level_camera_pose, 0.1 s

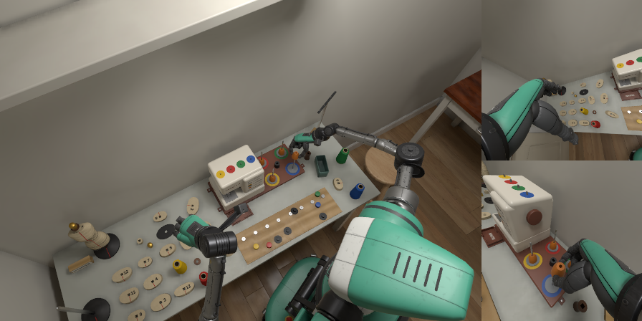R 218 1336 762, -22 92 -34, -84 0 55, 15, tips 15 26 124, 16 66 125, 6 45 62, -10 43 56, -22 42 51. L -145 890 248, 0 100 0, 79 0 -62, 96, tips 15 12 123, 21 -106 124, 4 -106 125, -13 -107 122, -28 -104 102. Base. Camera 1507, -3 88 48, 100 4 0
R554834440478592466416500555015t500500500i500500500m500500500r500500500l500500500 L464722312500600500579500438096t500500500i500500500m500500500r500500500l500500500 B500500500

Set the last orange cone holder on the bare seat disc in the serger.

R555836440479592467416501555000t502517495i502484495m500499501r500500501
